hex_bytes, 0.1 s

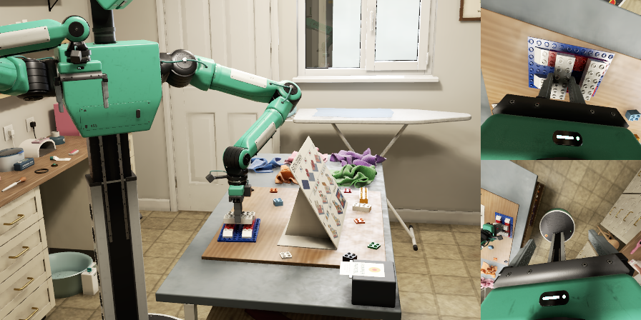R -444 257 1521, 0 100 0, -92 0 -39, 110. L -29 694 1755, -1 100 0, 12 0 99, 31. Base. Camera 1604, -1 27 96, 100 3 0

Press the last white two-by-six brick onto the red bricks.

8008008008008008000007FB8028147FE7F4802CFF800800800
